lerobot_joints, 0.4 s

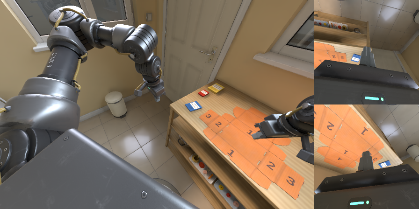R joints 127 34 -122 129 -61 6 152, 466 -224 217, 21 7 -98, -49 87 -4, 0. L joints 113 38 -100 128 -79 5 151, 469 218 217, 20 -7 -98, 49 87 4, 0. Torso joints 730. Base. Head 28 48. Camera 121 37 604, 60 31 -74, 46 -89 0
{"right_j1.pos": 127.4, "right_j2.pos": 34.4, "right_j3.pos": -121.6, "right_j4.pos": 129.2, "right_j5.pos": -60.5, "right_j6.pos": 6.1, "right_j7.pos": 151.8, "right_grip.pos": 0, "left_j1.pos": 113.0, "left_j2.pos": 37.8, "left_j3.pos": -99.6, "left_j4.pos": 128.3, "left_j5.pos": -78.6, "left_j6.pos": 5.3, "left_j7.pos": 151.2, "left_grip.pos": 0, "t1.pos": 729.7, "forward.pos": 0.0, "left.pos": 0.0, "turn_left.pos": 0.0, "pan.pos": 27.7, "tilt.pos": 47.6}

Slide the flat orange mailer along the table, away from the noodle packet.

{"right_j1.pos": 127.4, "right_j2.pos": 34.3, "right_j3.pos": -121.5, "right_j4.pos": 129.3, "right_j5.pos": -60.6, "right_j6.pos": 6.1, "right_j7.pos": 152.0, "right_grip.pos": 0, "left_j1.pos": 113.1, "left_j2.pos": 37.9, "left_j3.pos": -99.5, "left_j4.pos": 128.4, "left_j5.pos": -78.5, "left_j6.pos": 5.2, "left_j7.pos": 151.2, "left_grip.pos": 0, "t1.pos": 729.7, "forward.pos": 0.0, "left.pos": 0.0, "turn_left.pos": -12.6, "pan.pos": 27.7, "tilt.pos": 47.6}
